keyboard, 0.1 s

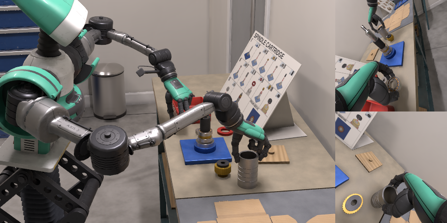R 215 782 1415, 0 100 0, 96 0 28, 50, tips 16 13 124, 24 79 126, 6 79 125, -10 43 56, -22 42 51. L 14 816 1763, 1 100 0, -63 1 78, 39, tips 15 -18 124, 24 -72 126, 6 -71 125, -10 -42 56, -22 -41 52. Camera 875, -1 41 91, 100 2 0

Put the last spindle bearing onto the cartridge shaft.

R> x15 L> d1 r21 s2 q1 x15
